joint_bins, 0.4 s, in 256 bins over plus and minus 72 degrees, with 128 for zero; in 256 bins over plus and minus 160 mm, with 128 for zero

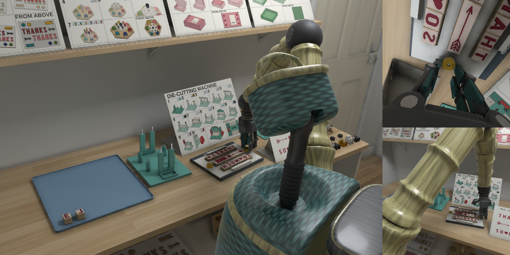R joints 153 30 -30 105 -32 -36 82, 571 -693 51, -3 -17 -99, 99 -12 -1, 32. Torso joints 528. Camera -225 672 914, 58 -68 -45, -75 -66 3

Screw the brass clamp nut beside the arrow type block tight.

139 143 134 130 103 128 79 74 128
